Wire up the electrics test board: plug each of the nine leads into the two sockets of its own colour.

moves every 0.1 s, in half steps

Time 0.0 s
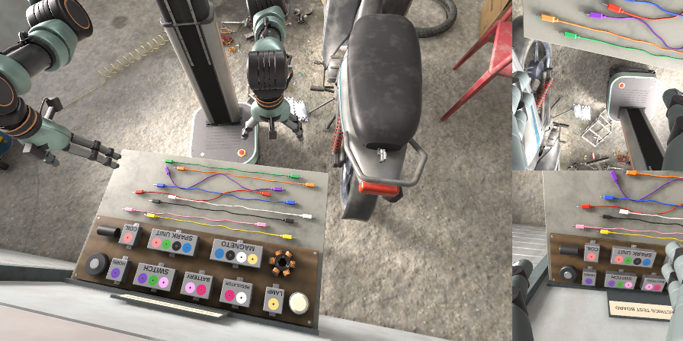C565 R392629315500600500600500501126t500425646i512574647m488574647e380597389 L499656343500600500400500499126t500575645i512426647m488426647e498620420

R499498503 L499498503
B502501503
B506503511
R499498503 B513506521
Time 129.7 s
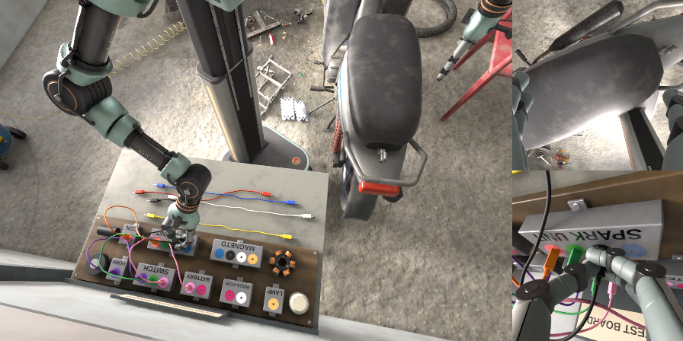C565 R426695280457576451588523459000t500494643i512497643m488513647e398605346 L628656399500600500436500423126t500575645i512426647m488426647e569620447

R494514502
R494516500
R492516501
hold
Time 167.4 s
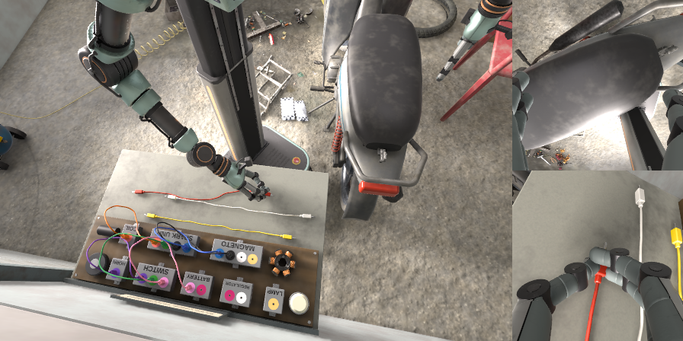C565 R490704321572564475503461408000t500494644i512501643m488514647e404611372 L628656399500600500436500423126t500575645i512426647m488426647e569620447

R495462498498476511500t500508497i500497499m500486495
R493456492497468519500
R490448487494464524500
R487444484491462527500t500509495m500486494
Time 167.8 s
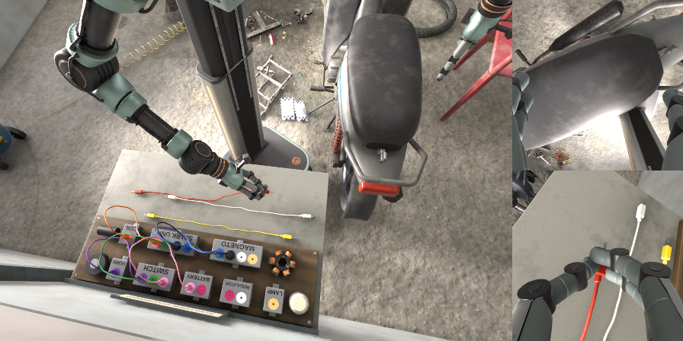C565 R489697320569571487523461411000t500493644i512501644m488514647e397605362 L628656399500600500436500423126t500575645i512426647m488426647e569620447

R478432472487460533500
R468424461484460541500
R459424450481468544500t500510496i500496498m500485494
R456436442478482543500t500513494i500494497m500483493
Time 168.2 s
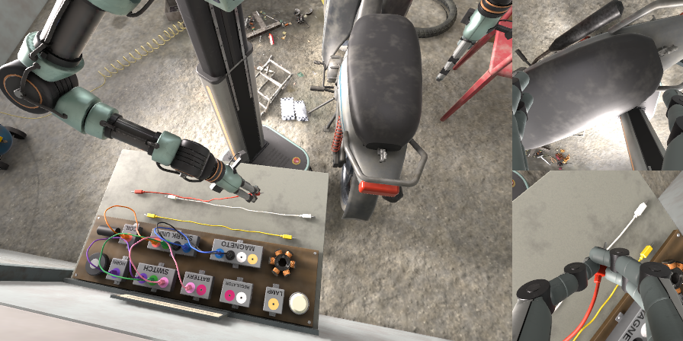C565 R482681312547588496560465428000t500493644i512501644m488514647e389590335 L628656399500600500436500423126t500575645i512426647m488426647e569620447

R453442435476490544500t500516492i500491495m500480491
R449450419475500551500t500519490i500489495m500478490
R445462403472510554500t500521488i500488493m500476488
R445474393474518555500t500523486i500487492m500473486
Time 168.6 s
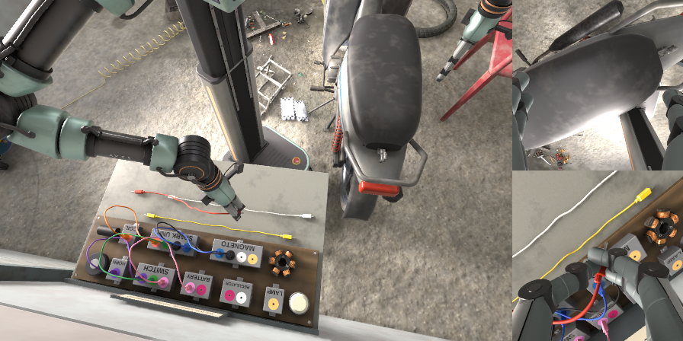C565 R471672294514597480572476434000t500494644i512499643m488514647e394575312 L628656398500600500436500423126t500575645i512426647m488426647e569620447

R448488394480522553500
R452504394488520552500
R454520389493520554500
R462536397499514552500
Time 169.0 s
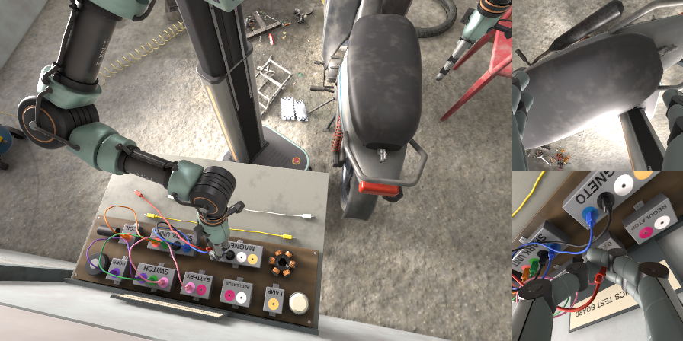C565 R459671270473592470567496426000t500495644i512498643m488514647e405601322 L627656399500600500436500423126t500575645i512426647m488426647e569620447

R467550405504504550500
R469558422507494545500
R471562443508486538500
R477556468508484527500
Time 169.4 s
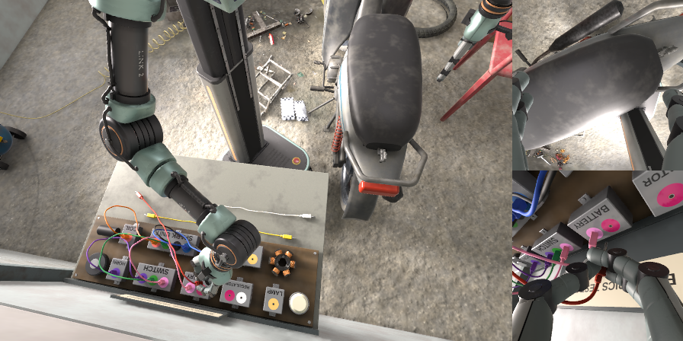C565 R452680253448581473565517426000t500495644i512498643m488514647e428617323 L628656398500600500436500423126t500575645i512426647m488426647e569620447

R484548487506486515500
R493532498
R498516501501496502500t500520489i500489494m500474487
Rt500514493i500493497m500478490
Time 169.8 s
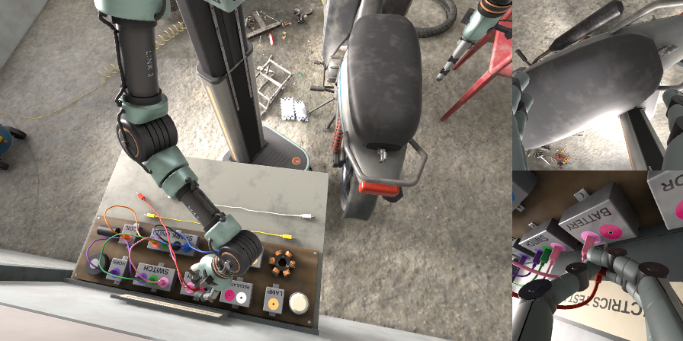C565 R448688249441576472568527431000t500495644i512498643m488514647e434619324 L627656399500600500436500423126t500575645i512426647m488426647e569620447

Rt500508496i500498499m500483493
R501498504t500508497i500498499m500484493
hold
Rt500509496
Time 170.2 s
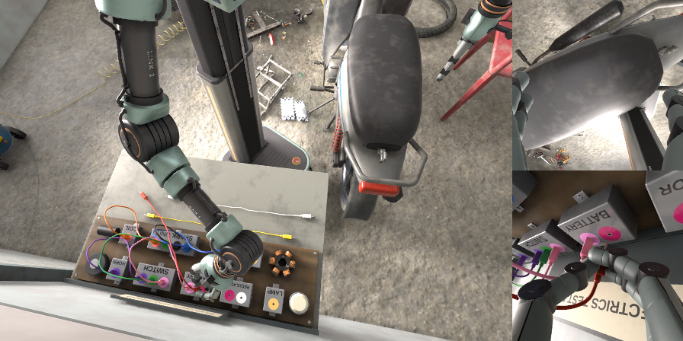C565 R449689250441576472568527432000t500493645i512500644m488513647e434619324 L628656399500600500436500423126t500575645i512426647m488426647e569620447

hold
hold
R498500501
R498504501
R500508500
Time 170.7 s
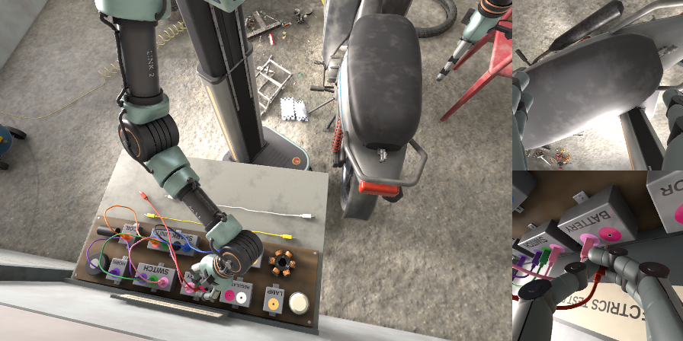C565 R448689250442576472568527432000t500493645i512500644m488513647e434619324 L628656399500600500436500423126t500575645i512426647m488426647e569620447

R500508500
R498508501
R499508503
R499508503
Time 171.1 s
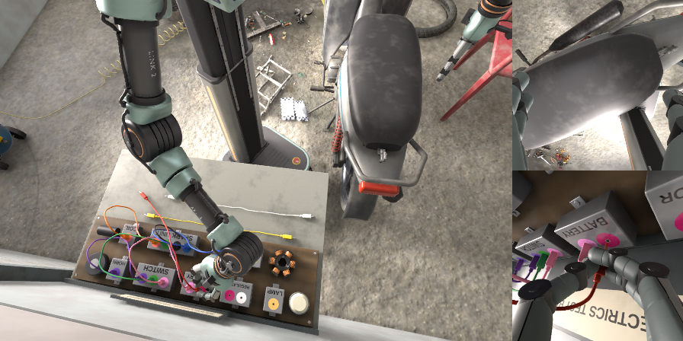C565 R448691249441576472568527432000t500493645i512500644m488513647e436620324 L628656399500600500436500423126t500575645i512426647m488426647e569620447

R499508503
R499510503
R499510503
R499510503
